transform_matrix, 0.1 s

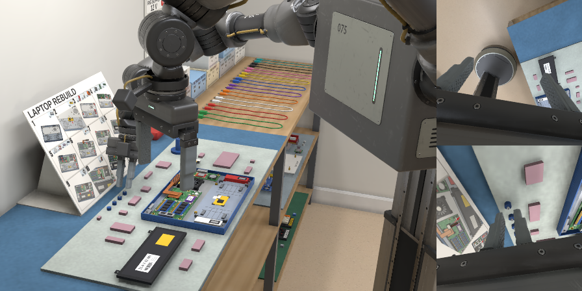R 486 -519 42, 19 28 -94, -82 57 0, 16. L 531 123 371, 0 0 -100, 34 -94 0, 110. Base. Camera 742 982 766, -31 -88 -37, -95 31 4
right matrix: -0.535 -0.822 0.194 0.486 -0.773 0.569 0.282 -0.519 -0.342 0.001 -0.940 0.042; gripper: 0.016
left matrix: 0.940 0.342 -0.002 0.531 0.342 -0.940 0.004 0.123 0.000 -0.005 -1.000 0.371; gripper: 0.110
base: 0.000 0.000 0.000

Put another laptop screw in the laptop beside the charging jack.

right matrix: -0.535 -0.823 0.194 0.486 -0.773 0.569 0.282 -0.519 -0.342 0.001 -0.940 0.041
left matrix: 0.940 0.342 -0.002 0.531 0.342 -0.940 0.004 0.123 0.000 -0.004 -1.000 0.371
